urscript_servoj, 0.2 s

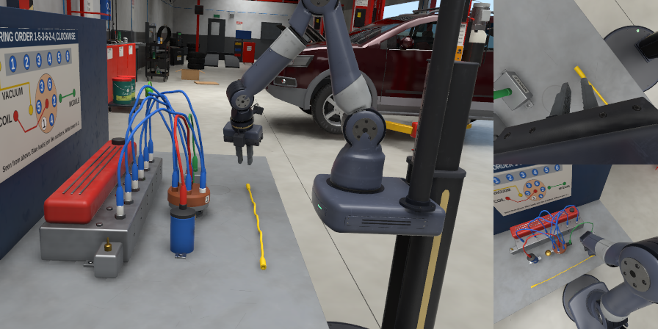R joints 11 29 110 -28 49 -59, 373 -140 923, -14 -34 -93, -93 37 0, 21. Torso joints 518. Base. Camera 456 1227 1293, -6 -96 -27, -100 5 6
servoj([0.1866, 0.5134, 1.9173, -0.4944, 0.8519, -1.0215])
rq_move(207)
set_torso([0.518])
set_base([0.000, 0.000, 0.0000])

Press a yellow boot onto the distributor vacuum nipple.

servoj([0.0501, 0.5718, 1.9768, -0.7208, 0.8654, -0.8204])
